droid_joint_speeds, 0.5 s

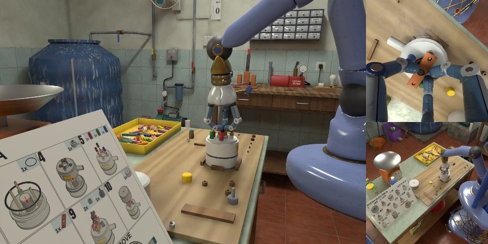R joints -66 22 -40 112 8 57 -91, 396 185 134, -3 -15 -99, -41 90 -12, 16, tips 0 -23 133, 10 8 131, -10 8 131. Torso joints 489. Base. Camera -24 927 371, 60 -76 -25, -78 -62 1

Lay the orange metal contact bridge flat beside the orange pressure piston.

[0.00, 0.00, 0.00, 0.00, 0.00, -0.01, 0.00, 0.91, 0.000, -0.005, 0.000, 0.008, 0.004, 0.002, -0.005, 0.004, 0.001, 0.000, 0.000, 0.000, 0.000]
